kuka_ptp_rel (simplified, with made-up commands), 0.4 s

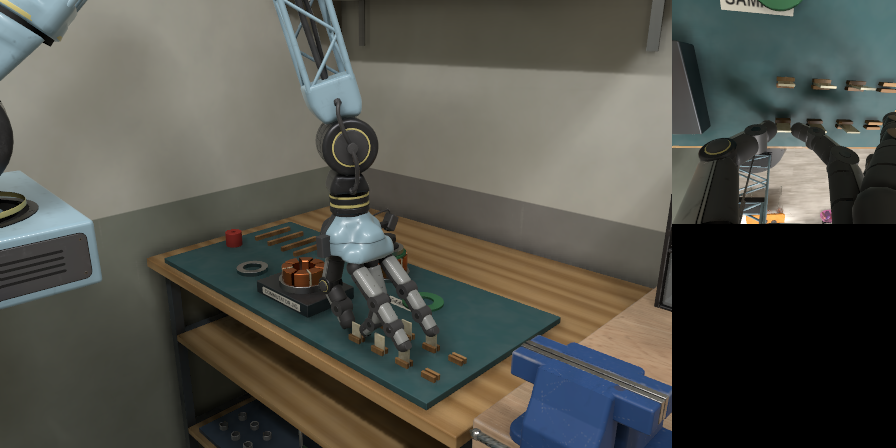R joints 9 37 -10 128 12 14 57, 530 -170 49, 0 -6 -100, 6 -100 6, 18, tips 0 -22 176, 30 124 157, 0 20 179, -30 124 157. Torso joints 587. Camera -25 -826 497, 59 74 -32, 78 -63 -3

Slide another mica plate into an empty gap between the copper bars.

GRIP(0.4)
SET_thumb({thumb_x 0.0, thumb_y 4.6, thumb_z -1.6})
SET_index({index_x 0.0, index_y -7.3, index_z 6.3})
SET_middle({middle_x 0.0, middle_y -8.3, middle_z -3.4})
SET_ring({ring_x 0.0, ring_y -6.4, ring_z 5.2})
